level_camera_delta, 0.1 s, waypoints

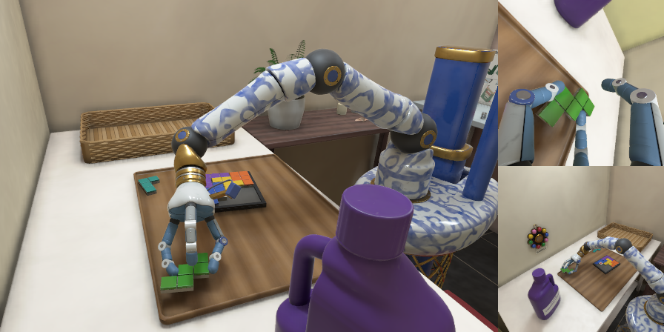R -86 407 464, 13 56 -82, -82 -41 -40, 63, tips 0 -37 147, 38 22 146, -33 19 147. Camera 471, 1 42 91, 100 -2 0

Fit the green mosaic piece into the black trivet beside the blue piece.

R507489529501500500485t500506499i500500500m508491497
